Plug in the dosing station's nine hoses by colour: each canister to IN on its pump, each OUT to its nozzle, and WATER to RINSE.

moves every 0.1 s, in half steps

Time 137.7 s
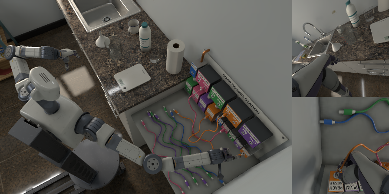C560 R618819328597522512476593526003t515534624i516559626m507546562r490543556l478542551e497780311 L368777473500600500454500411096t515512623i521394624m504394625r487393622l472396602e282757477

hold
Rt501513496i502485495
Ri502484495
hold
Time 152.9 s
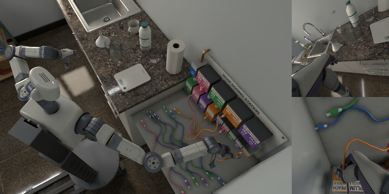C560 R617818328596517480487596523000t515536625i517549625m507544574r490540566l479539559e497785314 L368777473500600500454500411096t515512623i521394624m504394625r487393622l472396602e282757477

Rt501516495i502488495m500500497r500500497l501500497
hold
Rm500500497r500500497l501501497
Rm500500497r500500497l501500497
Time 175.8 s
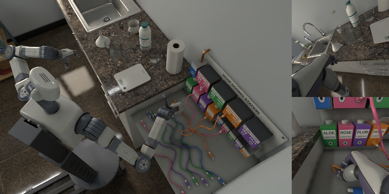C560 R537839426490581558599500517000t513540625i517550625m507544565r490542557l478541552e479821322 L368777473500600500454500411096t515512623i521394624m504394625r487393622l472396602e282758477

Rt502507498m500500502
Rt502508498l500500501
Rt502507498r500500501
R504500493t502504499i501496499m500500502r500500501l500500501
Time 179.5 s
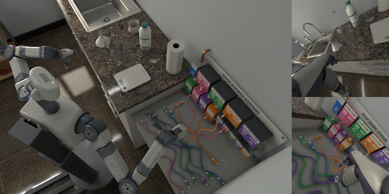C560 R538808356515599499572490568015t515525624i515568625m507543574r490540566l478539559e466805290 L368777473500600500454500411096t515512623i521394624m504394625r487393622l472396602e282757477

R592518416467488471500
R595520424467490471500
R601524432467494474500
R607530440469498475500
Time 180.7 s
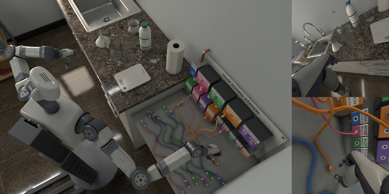C560 R590832329543578453573501568015t515525624i515568625m507543574r490540566l478539559e480796296 L368777473500600500454500411096t515512623i521394624m504394625r487393622l472396602e282757477

R499502501
hold
hold
hold
hold
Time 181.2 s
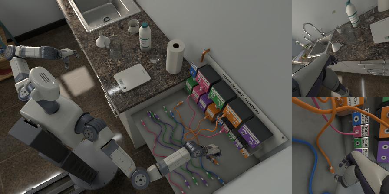C560 R590833330543578454573500568015t515525624i515568625m507543574r490540566l478539559e480796296 L368777473500600500454500411096t515512623i521394624m504394625r487393622l472396602e282757477

R501516501501498499500
R504530501500496497500
R503536500
R501530501500498500500
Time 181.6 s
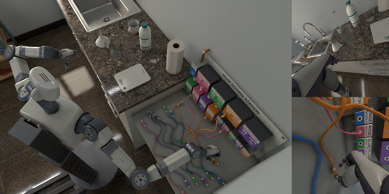C560 R590838330545577454572500570015t515525624i515568625m507543574r490540566l478539559e480798297 L368777473500600500454500411096t515512623i521394624m504394625r487393622l472396602e282757477

R500522500
R500514500
hold
hold
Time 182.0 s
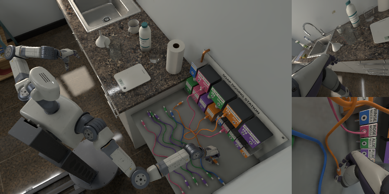C560 R590841330545577455571500570015t515525624i515568625m507543574r490540566l478539559e480799297 L368777473500600500454500411096t515512623i521394624m504394625r487393622l472396602e282757477

hold
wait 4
Rt500505500i500495500
R497498500
Ri500495500
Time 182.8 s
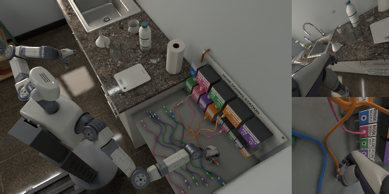C560 R590841330545577455571500570010t515529624i515565625m507543574r490540566l478539559e480799297 L368777473500600500454500411096t515512623i521394624m504394625r487393622l472396602e282757477

Rt500504500i500495500
Rt500504500i501495500
Ri501495500
Rt500499500i500499500
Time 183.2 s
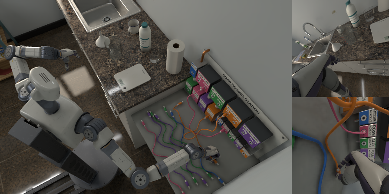C560 R590841330545577455572500570005t515532625i516560626m507543574r490540566l478539559e479799297 L368777473500600500454500411096t515512623i521394624m504394625r487393622l472396602e282757477

Rt500507498i501492497m500500499
Rt501515495i502485494m500500497r500500497l500500497
R503496500t502520493i503481493l501500497
R506476500497500500500t502520493i503483493m500500497r500500497
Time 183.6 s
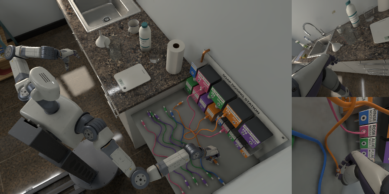C560 R590840330544577455572500570003t515533624i516558625m507544571r490540563l479539557e480799297 L368777473500600500454500411096t515512623i521394624m504394625r487393622l472396602e282757477

R513458498492500503500m500500497r500500497l501501498
R531470495478496510500i503482493m500500497l501500498
R551494494465494515500i503483493m500500497r500500497l500500498
R555506493460488515500m500500497r500500497l500500498
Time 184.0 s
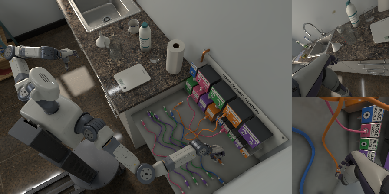C560 R597836328541572443569517571003t515533624i516558625m507544568r490540560l479540555e488790301 L368777473500600500454500411096t515512623i521394624m504394625r487393622l472396602e282757477

R548506494461482514500
R535502497469480510500m500500497r500501497l500501498
R530496497474480509500
R525494496475480507500
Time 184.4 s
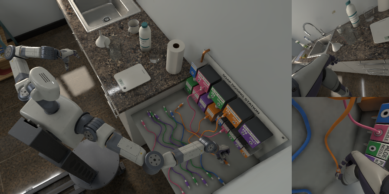C560 R605835327544561434557538573003t515533624i516558625m507544565r491541557l479541552e498776311 L368777473500600500454500411096t515512623i521394624m504394625r487393622l472396602e282757477

R524494494476480506500m500501498r499501499l500501499
R521496495476478506500
R521496497475474507500
R521490497471466509500t503519493r500502499l500500499
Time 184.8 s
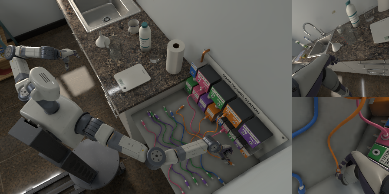C560 R610833326553552432542553574003t515533624i516558625m507545563r490542557l478542552e500777316 L368777473500600500454500411096t515512623i521394624m504394625r487393622l472396602e282757477

R520488499466462508500
R517484496465458506500
R514482496465458506500
R511480494465456503500
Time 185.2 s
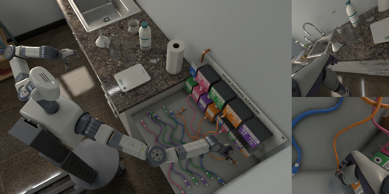C560 R614830325569539439518572567003t516534624i516559625m507545563r490543556l478541551e501779319 L368777473500600500454500411096t515512623i521394624m504394625r487393622l472396602e282757477

R507480495465456503500
R503476494466456502500
R500476494467458500500
R497474497467458500500
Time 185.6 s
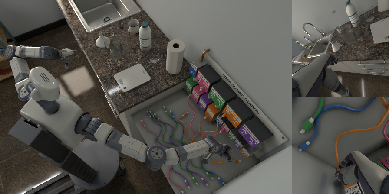C560 R615825325585527455499586550003t516534624i516559625m507545563r490543556l478541551e501770315 L368777473500600500454500411096t515512623i521394624m504394625r487393622l472396602e282757477

R493476499467456500500e502392507
R492476500469458499500e498406511
R491478498472462499500e496438504
R507484507479472500500e499488501
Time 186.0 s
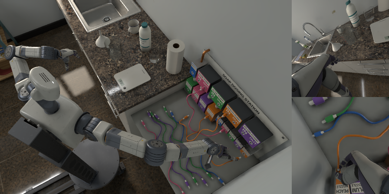C560 R614819326595519476488595528003t516534624i516559625m507545563r490543556l478541551e501752317 L368777473500600500454500411096t515512623i521394624m504394625r487393622l472396602e282758477

R525488517487482499500
R523498513493492502500
R510500504497496500500
R501498499
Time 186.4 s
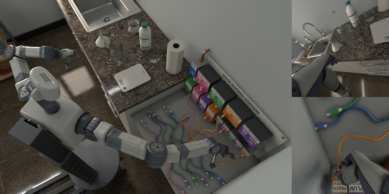C560 R618819328597518481487596523003t516534624i516559625m507545563r490543556l478541551e501758316 L368777473500600500454500411096t515512623i521394624m504394625r487393622l472396602e282757477

Rt500518494i503482493
hold
hold
hold
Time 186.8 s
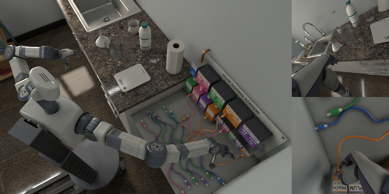C560 R617818328597518481487596524003t516534624i516559625m507545563r490543556l478541551e501757316 L368777473500600500454500411096t515512623i521394624m504394625r487393622l472396602e282757477

hold
hold
R500502503499498501500
R503504505497498503500
R506504505
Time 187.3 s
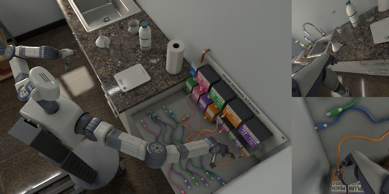C560 R618819329597519482485596523003t516534624i516559625m507545563r490543556l478541551e501759316 L368777473500600500454500411096t515512623i521394624m504394625r487393622l472396602e282757477

R507500504
R507498504
R507500504e497546500
R506502503e497528503
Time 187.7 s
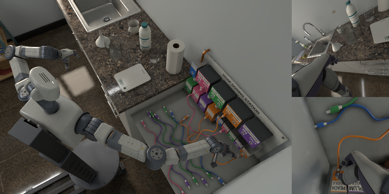C560 R619819329596519482485596523003t516534624i516559625m507545563r490543556l478541551e501769315 L368777473500600500454500411096t515512623i521394624m504394625r487393622l472396602e282757477

R503500503
hold
hold
hold
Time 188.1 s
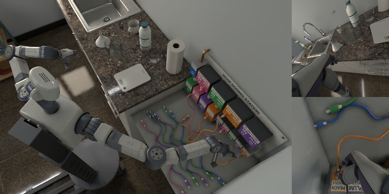C560 R619819330596519482485596522003t516534624i516559625m507545563r490543556l478541551e501770316 L368777473500600500454500411096t515512623i521394624m504394625r487393622l472396602e282757477

R507498501t503524490i505476489
R510498504t503525489i505474488
R513498506t503526489
R513496506t502525490
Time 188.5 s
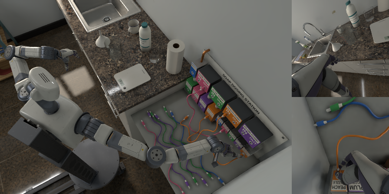C560 R620819330596519481485596522002t517535623i516559625m507545563r490543556l478541551e501774317 L368777473500600500454500411096t515512623i521394624m504394625r487393622l472396602e282757477

R515498508
R510500507
R507498507
hold
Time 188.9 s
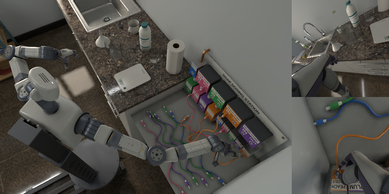C560 R621819330596519481485596522002t517535624i516559625m507545563r490543556l478541551e502777320 L367777473500600500454500411096t515512623i521394624m504394625r487393622l472396602e282757477

hold
R504500501t500513496i502486495
R500500500t499500500i500499500
Rt500498500i500502500
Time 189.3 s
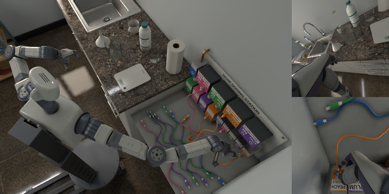C560 R621819330596519482485596522004t517533624i516560626m507545563r490543556l478541551e501776319 L368777473500600500454500411096t515512623i521394624m504394625r487393622l472396602e282757477

R501500499t500496500i500504500
R497500492501500499500
R488498492501498499500
R484498499503496497500m500500502r500499502l500499501
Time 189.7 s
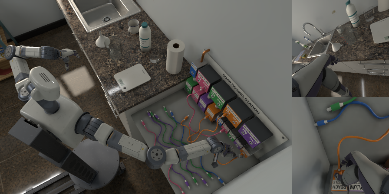C560 R620819329597518482486596523009t517530624i516563625m507545563r490543556l478541551e501772316 L368777473500600500454500411096t515512623i521394624m504394625r487393622l472396602e282757477

R484500494i499501500m500499504r500498504l500499503
R490502491r500498502e502432507
Rt499499500m500499505r500498503l501499503e497478500
R499504499m499500505r500498503l501499504
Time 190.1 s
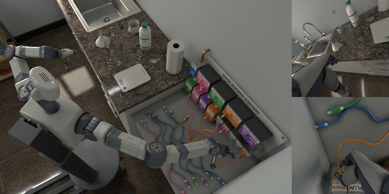C560 R618819328597517484487596523009t516530624i515565625m507543568r490541560l478540554e501759316 L368777473500600500454500411096t515512623i521394624m504394625r487393622l472396602e282758477

Rm499500505r500498504l501499504
Rm499500504l501499504
Rt499500501m500500502r500500502l500500502
Rm500500502r500500502l500500502
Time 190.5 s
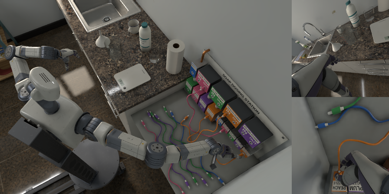C560 R618819328597517484487596523010t516529624i515565625m506543573r490539563l479539558e501759316 L368777473500600500454500411096t515512623i521394624m504394625r487393622l472396602e282758477

R500500500t499504500i500495500r500501503
R497500500t500506500
Rt500506500i501494500
R499500501499500499500t500505500i501494500
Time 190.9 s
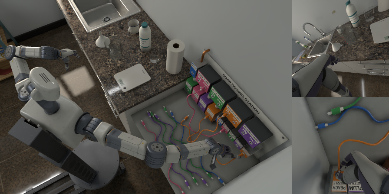C560 R618819328597517483487596523003t515534625i516560626m506543574r490540566l478539559e501758316 L368777473500600500454500411096t515512623i521394624m504394625r487393622l472396602e282758477

Rt500505500i501495500
Rt500505500i500499500
Rt500505500
Rt500505498i501492498
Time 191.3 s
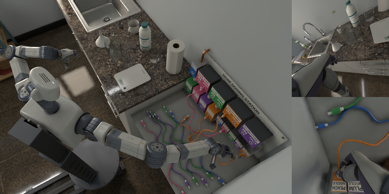C560 R618819328597517483487597523000t515539625i516559626m506543574r490540566l478539559e501758316 L368777473500600500454500411096t515512623i521394624m504394625r487393622l472396602e282758477

R501500501t501511496i502485496m500500497r500500497l500500498
Rt501516494i503479493l501500497
R504498504m500500497r500500497
R510494509t502519493i504481492m500500497r500500497l501501497
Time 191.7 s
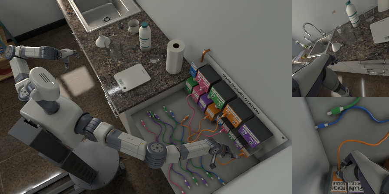C560 R618819328597517483487596523000t516538625i516555626m506543571r490540563l479539557e501759316 L368777473500600500454500411096t515512623i521394624m504394625r487393622l472396602e282758477

R515494511i504481492m500500497r500500497
R518492510i502481492m500500497l501500498e499558499 Le500498500
R515498511m500500497r500500497l500500498e499548504
R515498513i492488495m500500497l500500498e501540511
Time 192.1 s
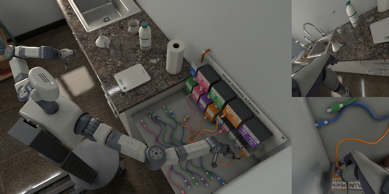C560 R619817329597517483487596523000t519541624i527549625m506544567r490540559l479540554e501768315 L367777472500600500454500411096t515512623i521394624m504394625r487393622l472396602e282757477

R515500516m500500497r500501497l500500498
R518500519i493487494m500500497l500501498
R515500522i498483493m500501498
Ri500485493r499501499
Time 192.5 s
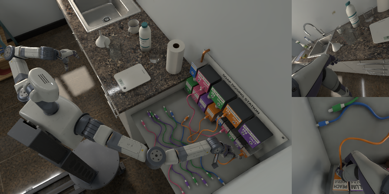C560 R620818328597518482486597522000t520544623i519549625m506544564r491541557l479541552e501773317 L367777472500600500454500411096t515512623i521394624m504394625r487393622l472396602e282757477

hold
Rm500501499r499501499l500501499
Rr500501499
R508498521r500502499
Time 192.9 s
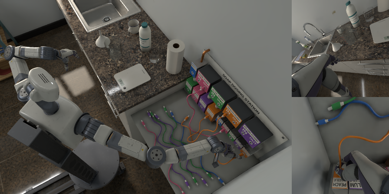C560 R621817329597517482487597522000t524546622i524553626m506545563r490542556l478542551e501774318 L367777472500600500454500411096t515512623i521394624m504394625r487393622l472396602e282757477

Rt493510496i495484493
hold
hold
R513498525
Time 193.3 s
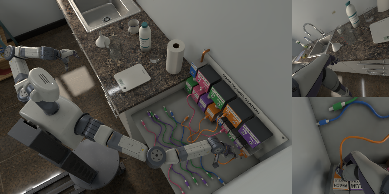C560 R621818328597518482486597522000t522546622i520553626m506545563r490543556l478542551e501774318 L368777472500600500454500411096t515512623i521394624m504394625r487393622l472396602e282757477

R516496527
R512496529i500482492
hold
hold
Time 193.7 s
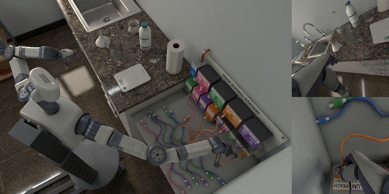C560 R623818329597518482486597522000t523546622i518552626m506545563r490543556l478542551e502777320 L368777472500600500454500411096t515512623i521394624m504394625r487393622l472396602e282757477

hold
hold
R499498507500500500500
hold
hold
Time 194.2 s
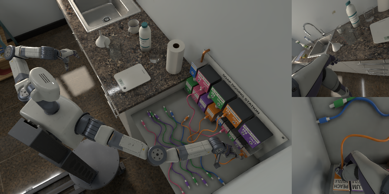C560 R623819329597518482486597521000t523545623i517553626m506545563r490543556l478542551e502777320 L368777472500600500454500411096t515512623i521394624m504394625r487393622l472396602e282757476

hold
R499500501500500500500 B499500500
hold
R500498503
